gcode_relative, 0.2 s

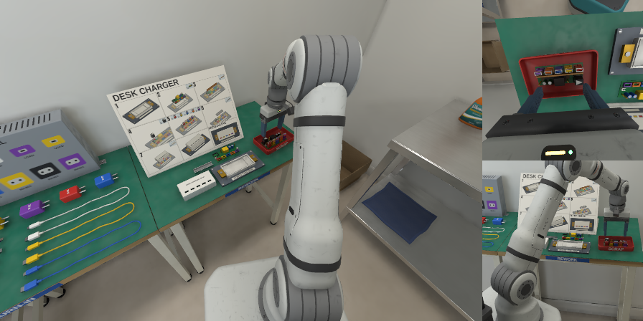R 632 -94 858, 1 0 -100, -44 90 -1, 79. Camera 2 137 1390, 66 -11 -74, -16 -99 0

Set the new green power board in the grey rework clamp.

G91 G1 X-8.5 Y45.3 Z2.9
